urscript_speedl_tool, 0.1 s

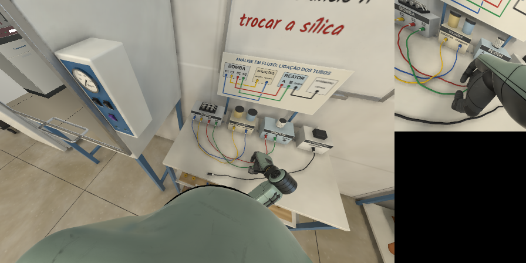R 305 709 313, -20 97 16, 40 -7 91, 13, tips 22 34 129, 23 79 130, 8 52 90, -13 48 79. Base. Camera 756, 0 79 62, 100 0 0

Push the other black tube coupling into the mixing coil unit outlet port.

speedl(in_tool([0.145, -0.084, 0.035, 0.25, 0.09, -0.63]), a=5)
rq_move(227)
set_thumb([0.000, 0.000, 0.000])
set_index([0.000, 0.000, 0.000])
set_middle([0.000, 0.000, 0.000])
set_ring([0.000, 0.000, 0.000])
set_base([0.000, 0.000, 0.00])
